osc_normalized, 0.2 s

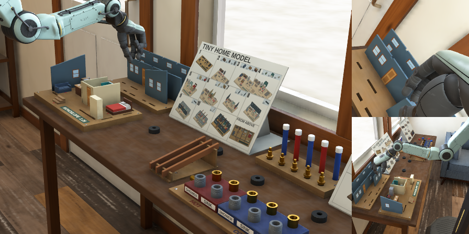R 296 658 164, 10 10 -99, 8 99 11, 18, tips 19 38 149, 30 74 150, 8 75 150, -13 48 80. Base. Camera 1340 -1194 721, -39 85 -36, 91 42 2

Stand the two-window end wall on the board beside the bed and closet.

[0.201, 0.028, 0.005, -0.007, -0.062, -0.230, 0.69, 0.000, 0.000, 0.000, 0.000, 0.000, 0.000, 0.000, 0.000, 0.000, 0.000, 0.000, 0.000, 0.000, 0.000, 0.000]
